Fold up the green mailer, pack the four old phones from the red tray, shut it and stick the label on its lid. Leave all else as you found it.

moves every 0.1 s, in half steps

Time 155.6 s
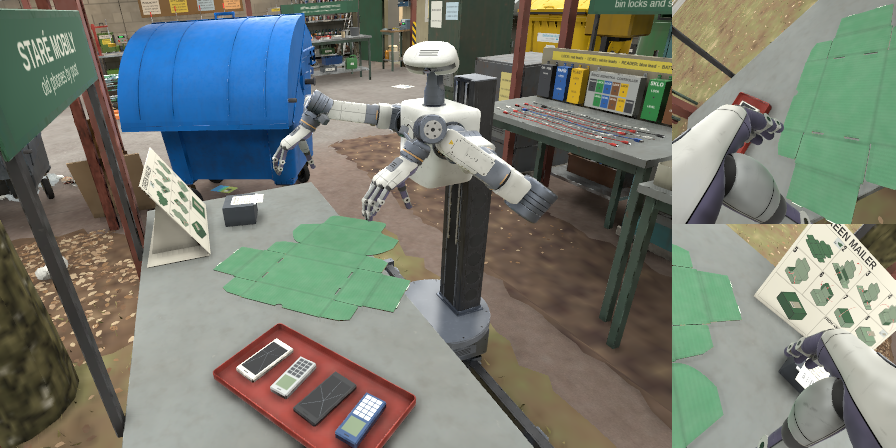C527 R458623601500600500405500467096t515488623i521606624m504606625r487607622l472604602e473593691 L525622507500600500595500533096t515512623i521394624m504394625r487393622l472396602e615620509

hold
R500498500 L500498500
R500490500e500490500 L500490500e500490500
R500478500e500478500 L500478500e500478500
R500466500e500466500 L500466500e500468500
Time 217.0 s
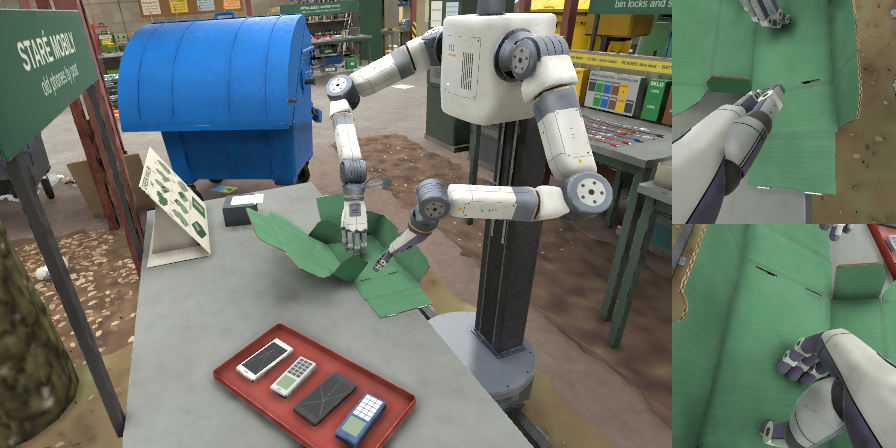C527 R508670552501597522496522403052t515514625i521580625m504581625r487581622l472583609e500571632 L542656483520596482573473437029t555396574i527357597m505346602r482356597l460379588e628604473

L575538433501518498500
L581536453501512498500
L589532486
L568520504498500499500
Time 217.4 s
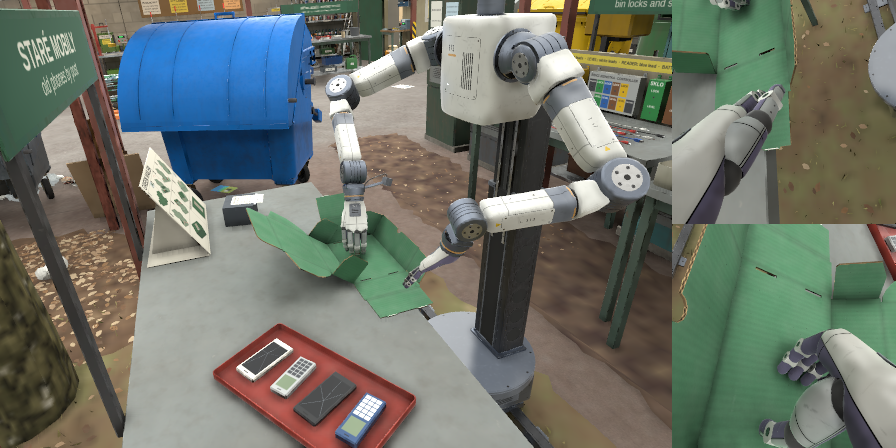C527 R508670551501597522496522403051t515514625i521580625m504581625r487581622l472583609e500571632 L557663473519596481567473431029t555396574i527357597m505346602r482356597l460379588e643596470

L530508506
L502502501
hold
L498502499
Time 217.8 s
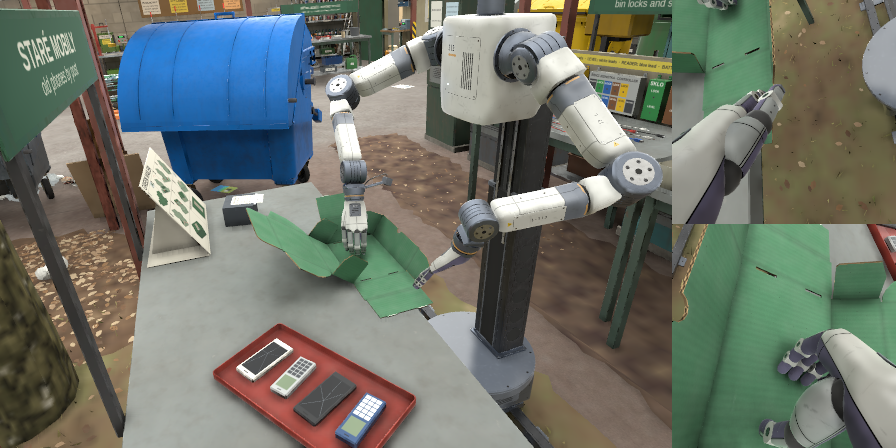C527 R508670552501598522496522403052t515514625i521580626m504581625r487581622l472583609e500571632 L564665474519596480567472431029t555396574i527357597m505346602r482356597l460379588e647595470

L523506518500494500500e527500515
Ri501505500 L559512545500488500500e561492531
L582518564500484500500e582486545
L583518568500484500500e582482551
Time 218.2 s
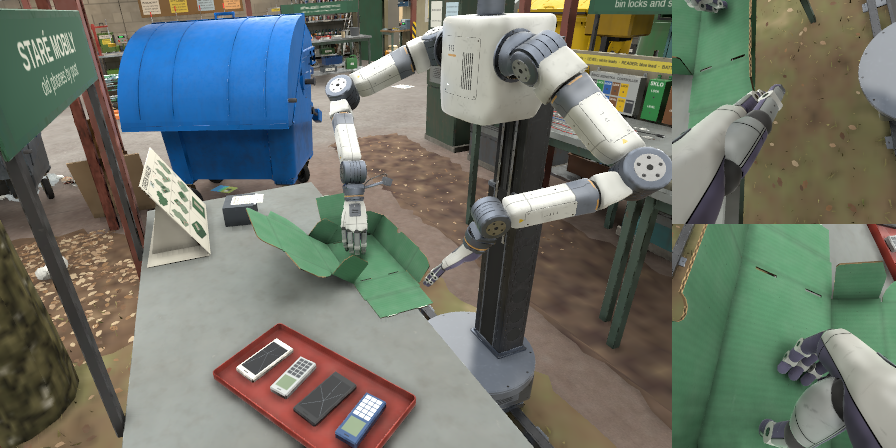C527 R508670552501597522496522403052t515514625i521580625m504581625r487581622l472583609e500571632 L574667482521596481572472436029t555396574i527357597m505346602r482356597l460379588e658593476

L548518577500488500500e550504553
Ri501504501 L498516586e507534549
L457502564501502498500e470546528
L434484526501506498500
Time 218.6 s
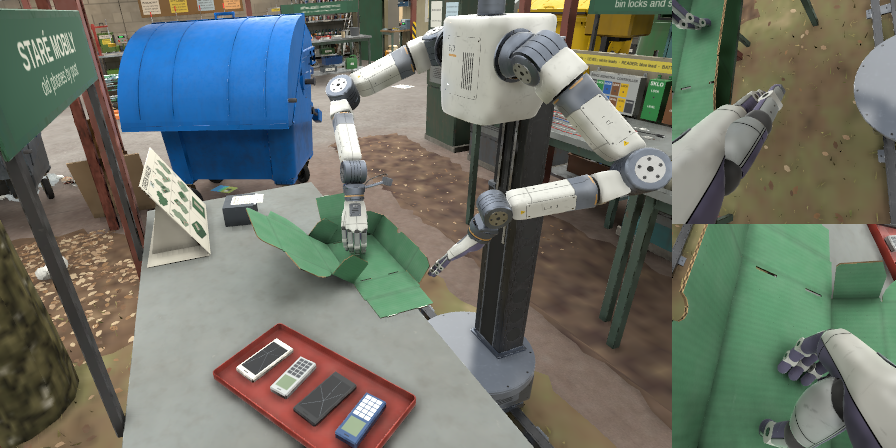C527 R508670552501597522496522403052t515514625i521581625m504581625r487581622l472583609e500571632 L577669498522596482575472440029t555396574i527357597m505346602r482356597l460379588e661598485

L422472495500510500500
L417470478502516501500
L412472472502522501500r500501501l500497496
L410474478500528500500e405522470
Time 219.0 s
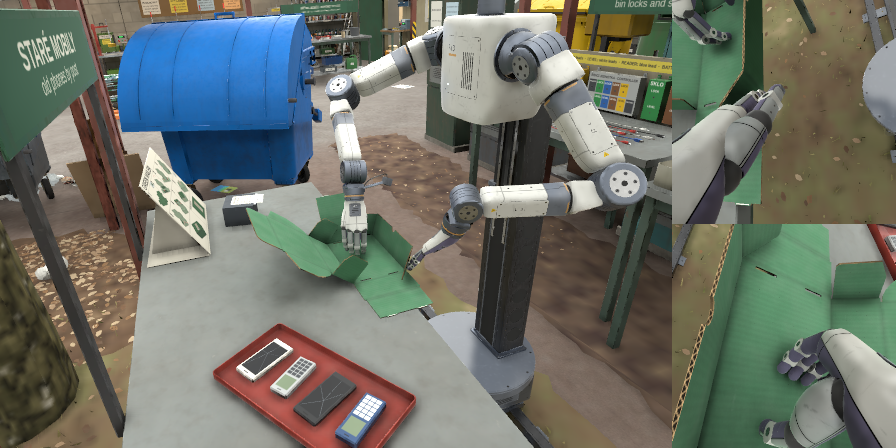C527 R508670552501597522496522403052t515514625i521580626m504581625r487581622l472583609e500571632 L560663495520596480567472432029t555396574i527357597m505347603r483357599l460379588e645603479

L416482493500532500500m499503503r499498499e406522483
L427492511502534501500m498498497
Ri500505500 L432506526502536501500m498497495
L432518534500536500500i500498498m499496495r500500499
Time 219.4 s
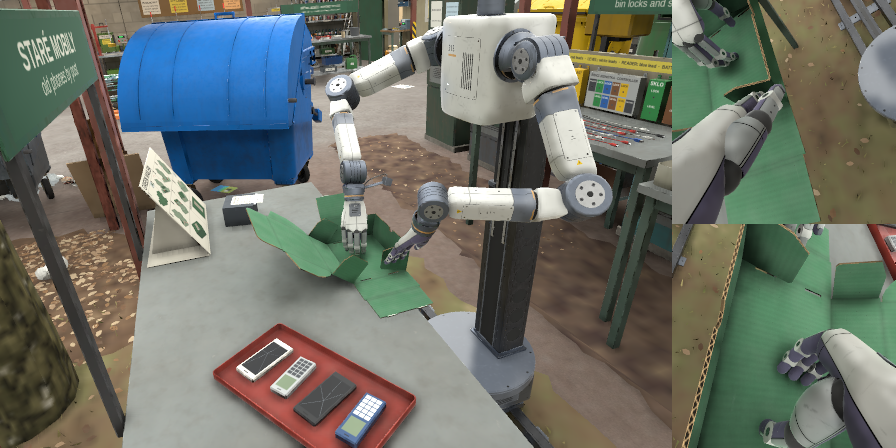C527 R508670551501597522496522403052t515514625i521580626m504581625r487581622l472583609e500571632 L544661495514596476548472417027t555396574i526359600m504348603r482355597l461379588e626607476

L445524538500536500500i500497496r500499498
L464522538500536500500i501497496m500499500
L483518532500534500500m500501501r500499498
L493518527500530500500r500498497
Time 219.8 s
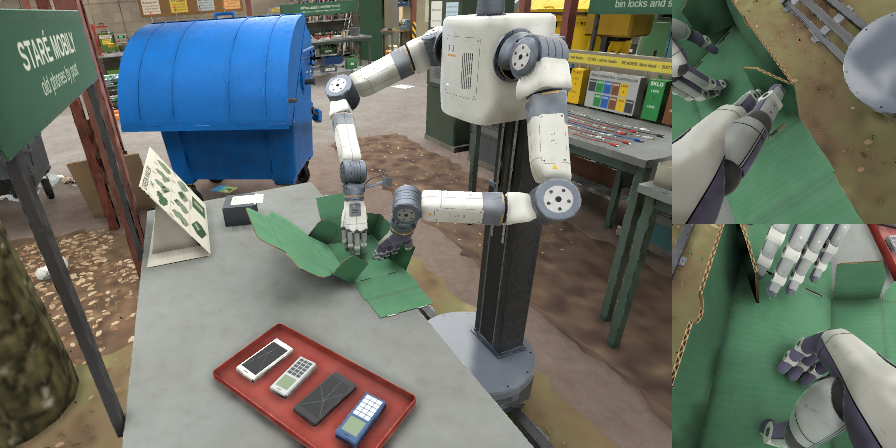C527 R508670552501597522496522403052t515514625i521580625m504581625r487581622l472583609e500571632 L535665502508596473528472408030t555396574i526357597m504345601r482356599l461379588e613609479

Rm500499500 L497512516502520501500
L497506508r500497497
Li501500500
Ri501504501 L500502500r500497497
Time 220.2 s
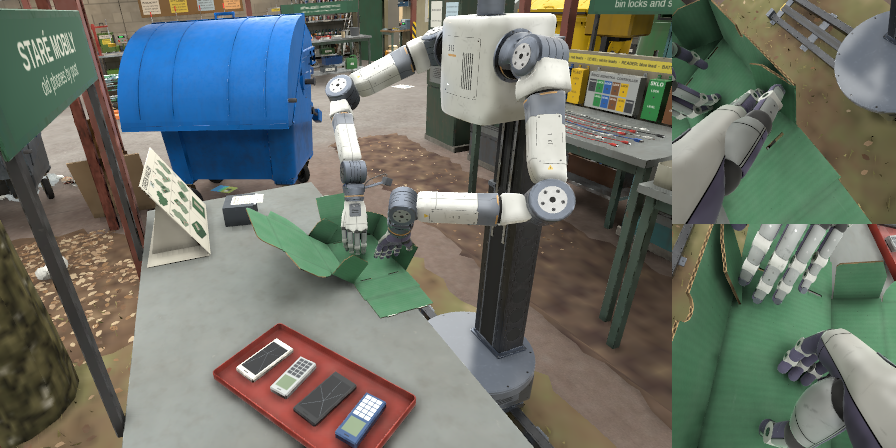C527 R508670552501597522496522403052t515514625i521580625m504580625r487581622l472583609e500571632 L535667505505596473517473405029t555396574i527356596m504347602r482355598l461379588e612610479

Lr500498497
Li501500501
L499492489498488499500l500501501
L500482475498472499500r500499498l499498497
